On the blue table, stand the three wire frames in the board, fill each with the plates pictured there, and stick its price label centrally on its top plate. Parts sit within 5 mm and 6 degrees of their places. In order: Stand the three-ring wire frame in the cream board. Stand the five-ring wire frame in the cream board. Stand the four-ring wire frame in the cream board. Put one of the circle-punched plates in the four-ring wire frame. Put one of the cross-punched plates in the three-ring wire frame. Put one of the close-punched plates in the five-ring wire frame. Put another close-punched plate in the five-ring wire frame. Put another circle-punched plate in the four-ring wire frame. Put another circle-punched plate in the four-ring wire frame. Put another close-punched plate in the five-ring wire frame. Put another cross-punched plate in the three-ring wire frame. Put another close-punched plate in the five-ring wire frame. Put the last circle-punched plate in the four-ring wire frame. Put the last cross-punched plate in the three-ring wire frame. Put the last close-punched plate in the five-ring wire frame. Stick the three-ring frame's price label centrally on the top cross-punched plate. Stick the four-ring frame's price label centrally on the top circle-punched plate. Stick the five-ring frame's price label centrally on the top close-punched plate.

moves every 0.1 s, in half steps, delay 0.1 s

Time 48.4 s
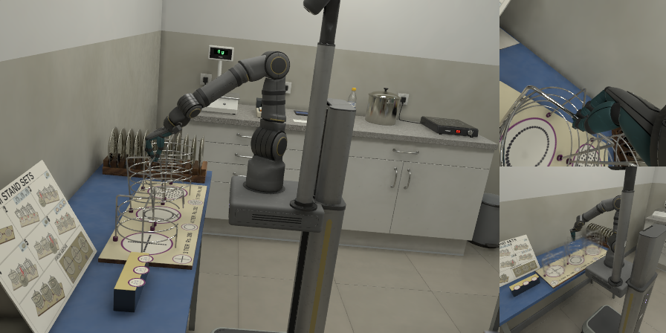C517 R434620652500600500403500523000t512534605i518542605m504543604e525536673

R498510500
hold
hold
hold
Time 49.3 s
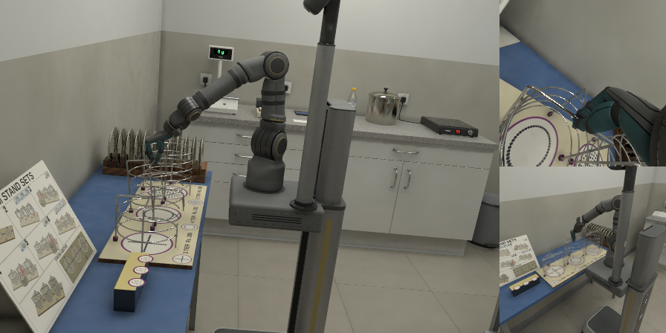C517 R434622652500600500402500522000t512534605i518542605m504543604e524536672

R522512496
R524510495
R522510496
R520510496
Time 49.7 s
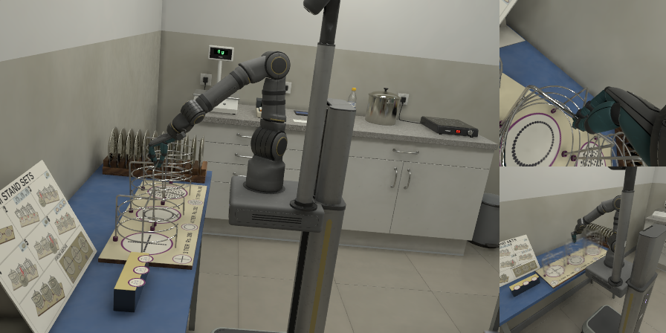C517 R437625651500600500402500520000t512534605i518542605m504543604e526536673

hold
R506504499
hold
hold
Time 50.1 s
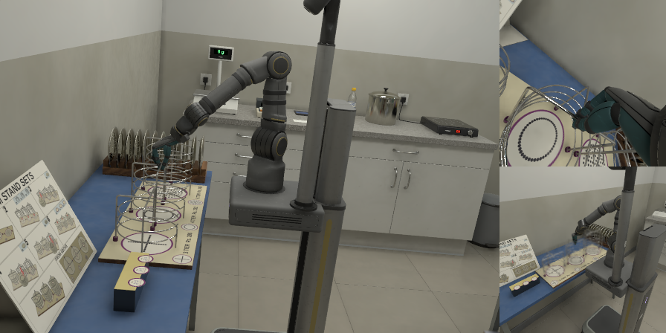C517 R440626651500600500402499520000t512534605i518542605m504543604e527536674

hold
R500502500t502504499i500499500
Rt500499500i500501500
Rm500501500
R498502502t500498500i500501500m500502500
Rt500498500i500503501m500503500
Rt500497500i500505501m500504500
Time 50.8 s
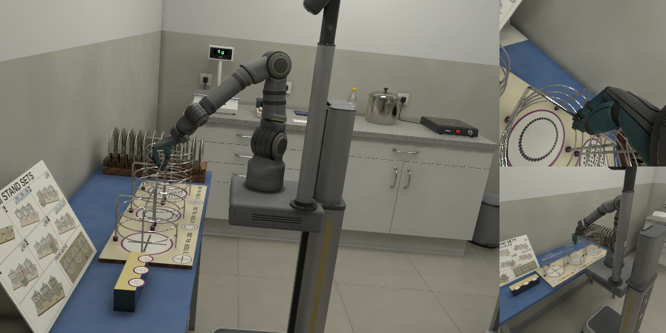C517 R440626651500600500402500520000t511532605i518542605m504544604e527536674

Rt501493500i500513501m500509501
Rt501495500i500516500m500507501
Ri500517498m500504501
Ri500510496
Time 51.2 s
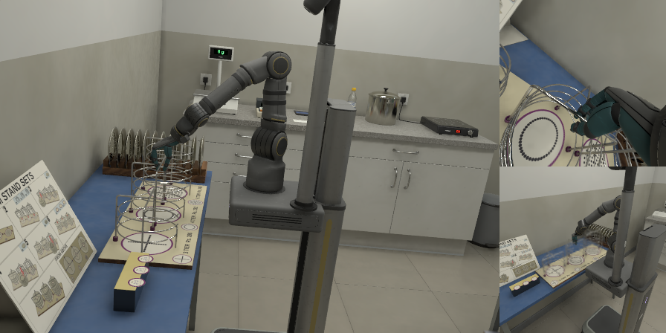C517 R440626651500600500402500520012t512527605i518551606m503552605e526536673

hold
Ri500502499
Ri499500500
Ri499498501
Ri499497502
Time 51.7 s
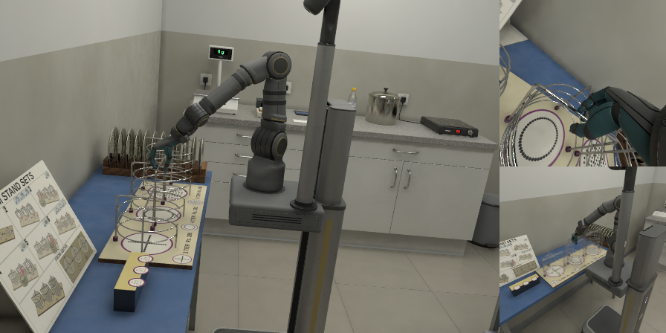C517 R440626651500600500402500520017t512526605i518558603m503553605e526536673

R498498502i500497502
R500496502i500497502
R500492502i500497501
R500486502i499497501m500501500
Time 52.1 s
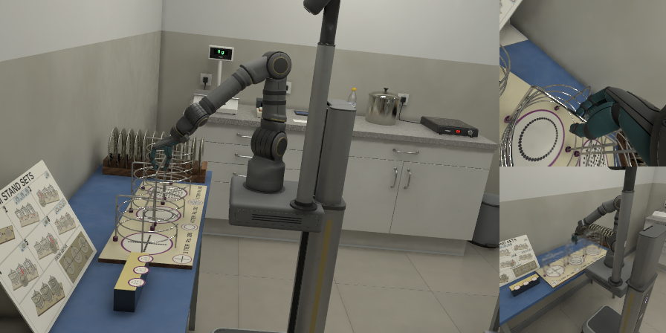C517 R440626651500600500402500520015t512526605i518555605m503552605e527536674

R498476502
R498462502i499498500e513504529
R498446502
R489440511496500504500
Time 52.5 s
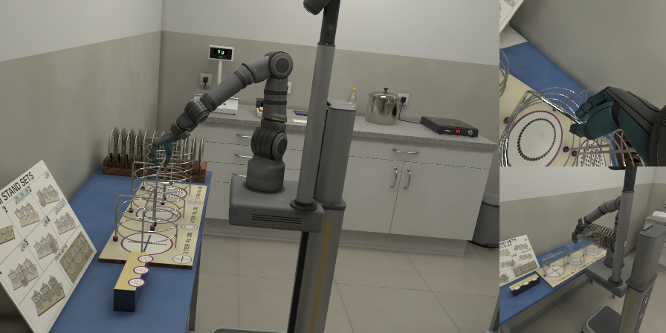C517 R440622651500600500402500520015t512526605i517552606m503554605e528536676

R472448533493500513500
R452460560490500521500i501501500
R437468586489502529500
R431472604488500534500
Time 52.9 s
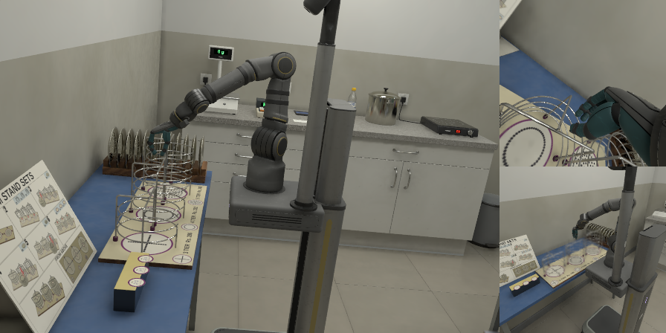C517 R435614656493600497402493520015t512526605i517552606m503553605e531537681

R431474618488498540500
R437476624490496539500
R451480618494496537500
R462482609498494532500e474492451
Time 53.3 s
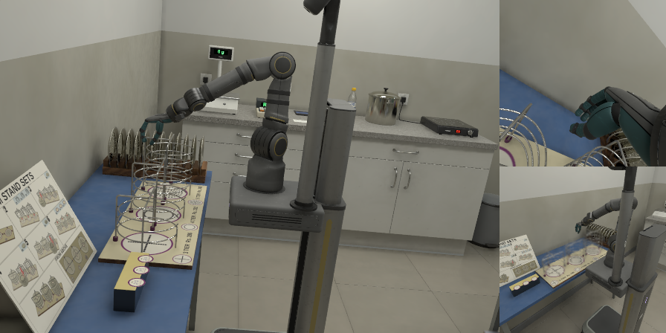C517 R424610674473596490405475520015t512526605i518553606m503553605e532537681

R472482612502494534500
R478482623508492537500
R487480632513492543500
R495478635519492544500
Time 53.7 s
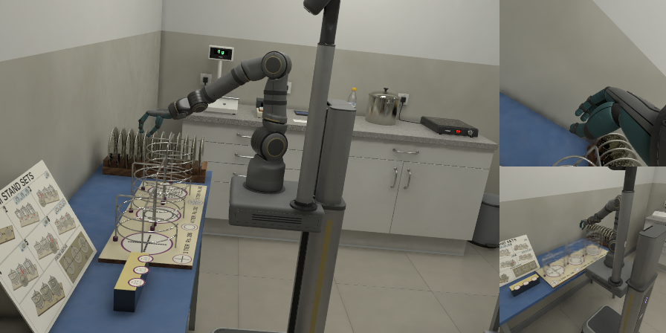C517 R419607692456589490411457516015t512526605i518553606m503553605e528536674

R506480624523492540500
R512482609524492536500
R514486589521492530500
R512492569517492524500
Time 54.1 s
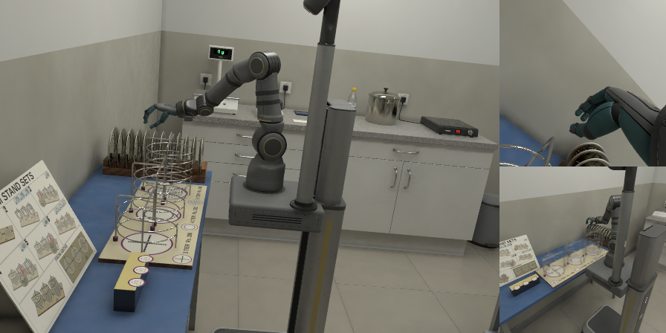C517 R419604712438578497422438506015t512526605i518553606m503553605e517537673

R507498545510494517500
R503500526505496509500
hold
hold
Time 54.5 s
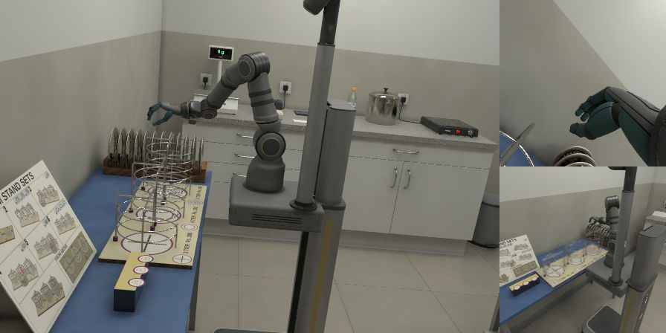C517 R420603719431572499428431499015t512526605i518553606m503553605e509539673

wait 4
R498500498
hold
hold
R498500500
hold
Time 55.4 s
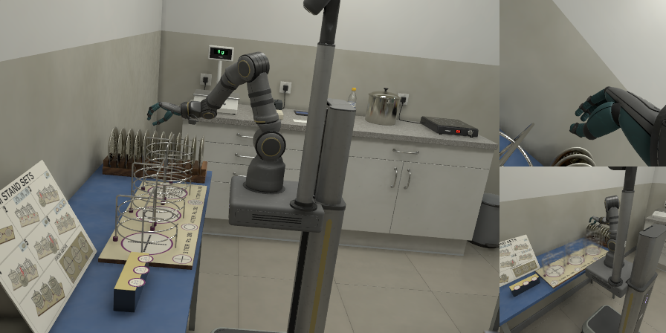C517 R420603719431572499428431499015t512526605i518553606m503553605e508539673

hold
B499499500
B495495500
B487487500
B477478500
B468470500
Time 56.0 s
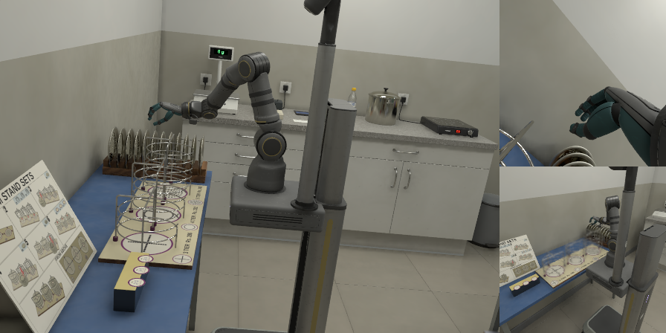C517 R421603721431572500428431499015t512526605i518553606m503553605e510539676

B461463500
B455457500
B451453500
B449451500
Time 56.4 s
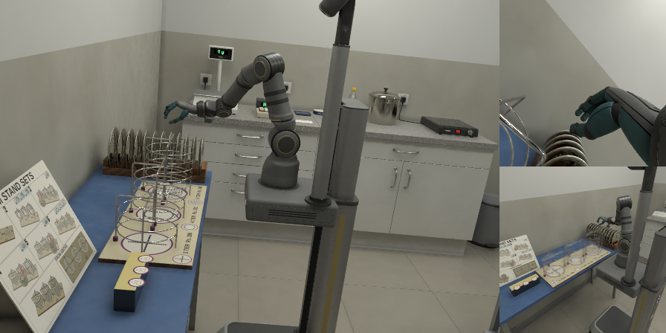C517 R436603735431572500428431499015t512526605i518553606m503553605e525539690

B449451500
B451453499
B456458499
B462463500
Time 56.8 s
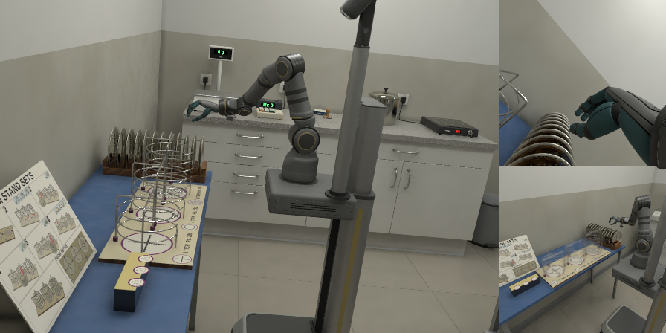C517 R457603755430572499428430499015t512526605i518553606m503553605e545539709

B469470500
B477478500
B486487500
hold
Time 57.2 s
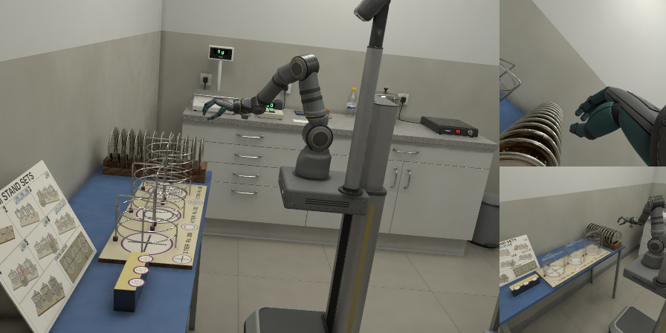C517 R470603768430572499428430500015t512526605i518553606m503553605e557539722

hold
hold
hold
hold
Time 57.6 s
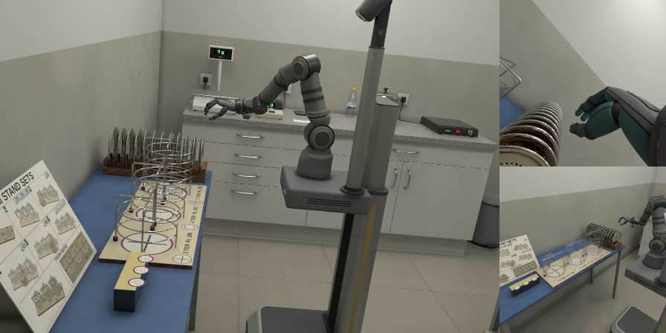C517 R470603769431572499428431499015t512526605i518553606m503553605e559539723

R500516500
R500532500
R500552500500500498500
R502564500
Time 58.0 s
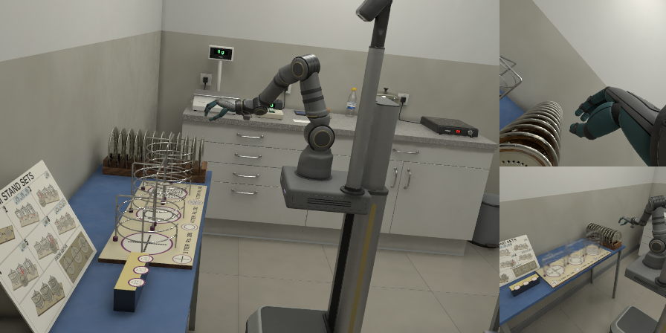C517 R471605769431572500428431499015t512526605i518553606m503553605e557540723

R504570500
R506570499
R502560502
R498552500500500502500
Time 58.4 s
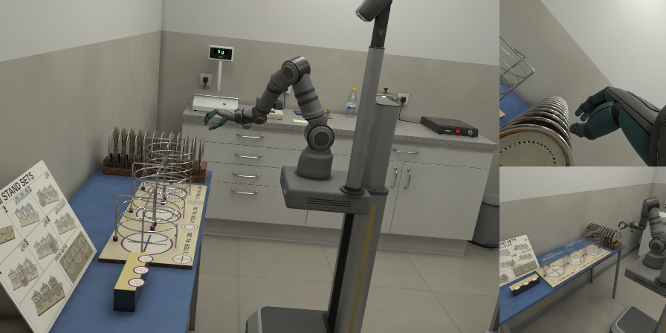C517 R471615769431572499428431499015t512526605i518553606m503553605e548544724

R486544502
R476540501
R472534501
R474528499t500505500i500495500m500497500
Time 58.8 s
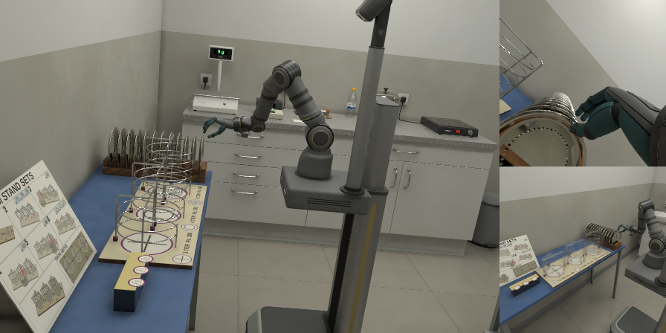C517 R470623769430572499428430499015t512526605i518553606m503553605e541549725

R482520500t500507500i500493500m500495500
R488512499t500507499i500493499m500495500
Rt500507499i500492499m500495500
Rt500502500i500497500m500495500
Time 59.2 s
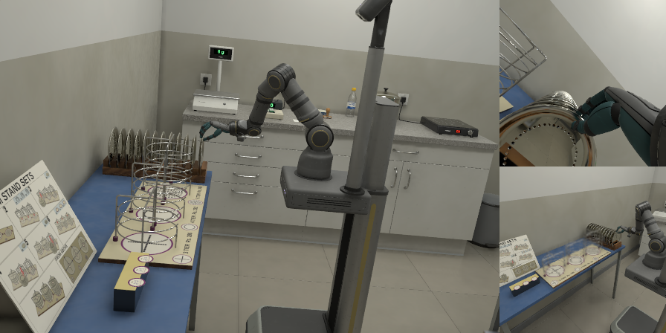C517 R466627769430572499428430499004t512531605i518547606m503549605e537552726

Ri499499500m500494500
Rt501505498i499495498m500499499
Rt501512495i499490496m500498498
Rt502519492i499487495m501496497
Rt502520492i499487495
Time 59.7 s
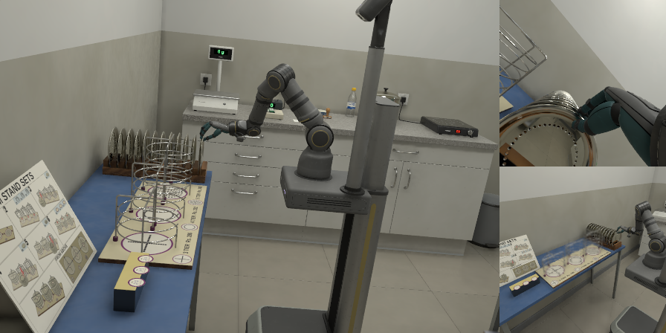C517 R466627769430572499428430499000t512533605i518545606m503545605e537552726

hold
R500498502m500496498
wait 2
R500488502
R500474500
R500448500
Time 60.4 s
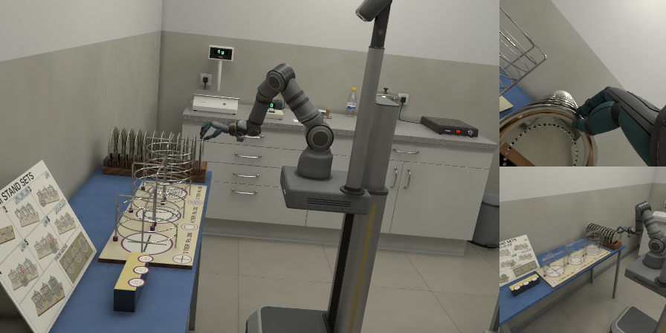C517 R466627769430572499428430500000t513533605i519544606m504545605e537552726

R500426500
R500412500
R502410498
R513426487504500498500
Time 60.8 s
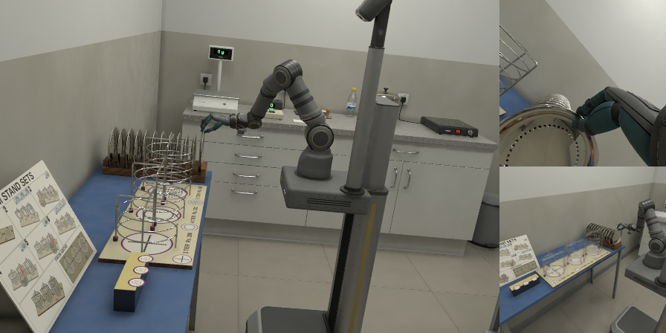C517 R466617769430572499428430499000t513533605i519544606m504545605e544546724

R523448471506502495500
R525470453509502493500
R519486437513502490500
R509496422517496490500
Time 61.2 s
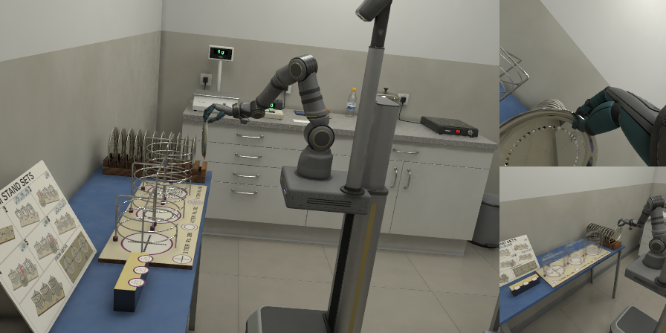C517 R469607765432573502427432498000t512533605i519543606m504546605e558540722

R502504411521492488500
R499512401524488485500
R498518394528484481500
R501526385532478478500t504519492
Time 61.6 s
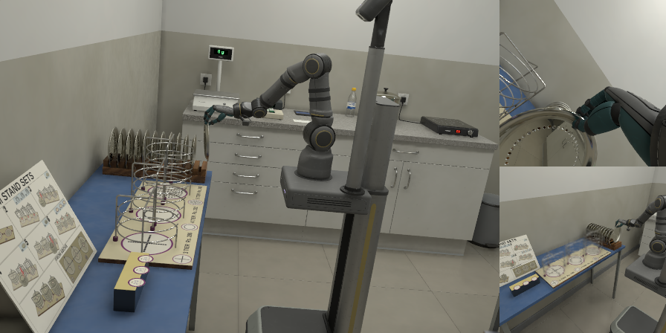C517 R470607752436577508423437489000t512533605i519543606m504546605e570537722

R506532379535474474500
R512540374539468471500
R520548371541464469500
R528554372545458469500
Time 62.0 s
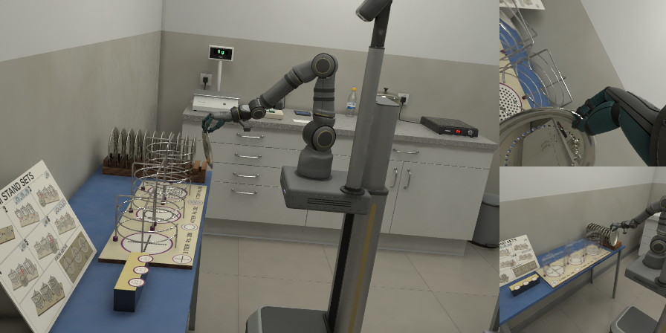C517 R471612734445582516418451469000t513533605i519543606m504545605e576536722

R536560371547454469500
R544564372551450468500
R550566374551444468500
R559568379553440470500
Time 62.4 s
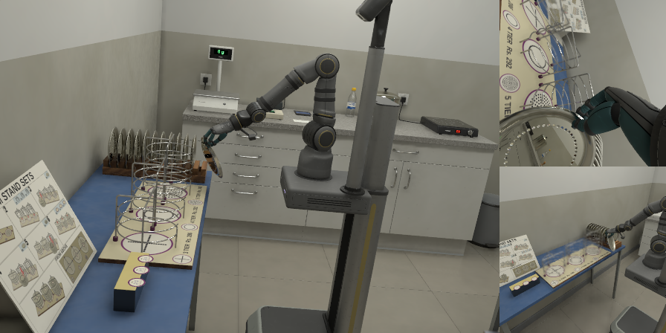C517 R477622713455585526423477440000t513533605i519543606m504545605e577536721

R567568382553434472500
R572566389554432476500
R574562393554428480500
R577560401554422482500
